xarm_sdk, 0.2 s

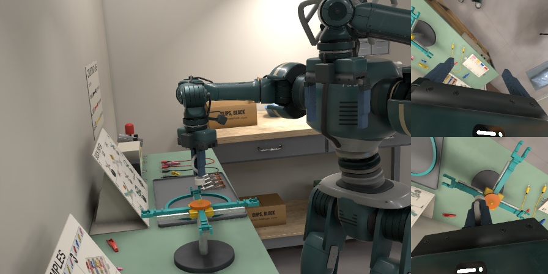R 455 -198 1080, 0 -1 -100, -9 100 -1, 7. L 434 238 1272, 0 0 -100, 0 100 0, 110. Base. Camera 1218 805 1476, -60 -76 -23, -77 63 -7
right.set_servo_cartesian([454.9, -197.7, 1079.8, -179.7, 0.0, -174.6])
right.set_gripper_position(54)
left.set_servo_cartesian([433.6, 238.4, 1272.4, -180.0, 0.0, -179.9])
left.set_gripper_position(850)
base.move(0.0, 0.0, 0.0)

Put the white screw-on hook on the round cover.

right.set_servo_cartesian([481.4, -170.4, 1073.2, -179.8, 0.2, -158.0])
right.set_gripper_position(4)
left.set_servo_cartesian([433.1, 238.2, 1272.0, -180.0, 0.0, -179.9])
